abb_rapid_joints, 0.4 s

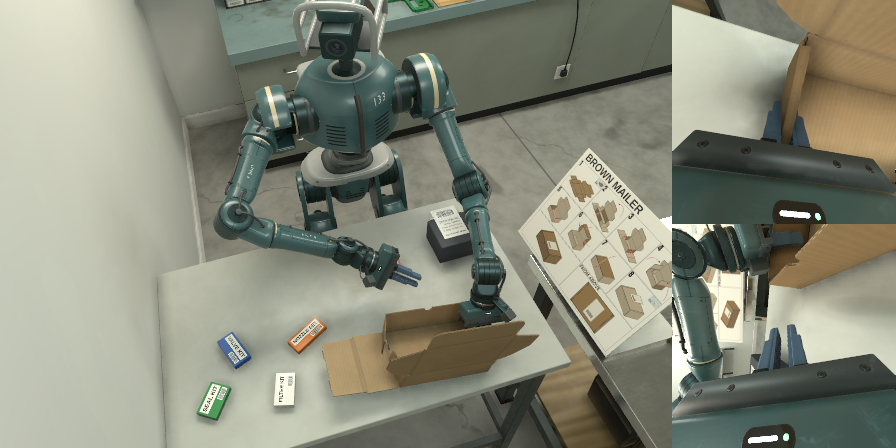R joints 79 32 -117 104 -28 -15 -15, 467 45 97, 41 81 -42, 31 -56 -77, 11. L joints 48 10 -30 57 29 -71 -162, 661 151 32, 41 -16 -90, -3 -99 16, 9. Torso joints 437. Base. Camera 1217 -277 1284, -64 11 -76, 25 96 -8
T_ROB_R: MoveAbsJ [79.5,31.5,-117.1,104.4,-28.1,-15.4,-15.1], vmax, fine, tool0;
T_ROB_R: g_MoveTo 10.9;
T_ROB_L: MoveAbsJ [47.5,9.6,-29.5,56.9,28.9,-71.0,-161.6], vmax, fine, tool0;
T_ROB_L: g_MoveTo 8.6;
Set_torso [437.2];
Set_base [0.0,0.0,0.0];

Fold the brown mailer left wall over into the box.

T_ROB_R: MoveAbsJ [78.2,33.6,-119.3,110.2,-19.7,-42.5,-29.5], vmax, fine, tool0;
T_ROB_L: MoveAbsJ [47.0,9.7,-29.6,57.0,28.6,-70.3,-161.4], vmax, fine, tool0;
T_ROB_L: g_MoveTo 0.0;
Set_base [0.1,0.0,0.0];
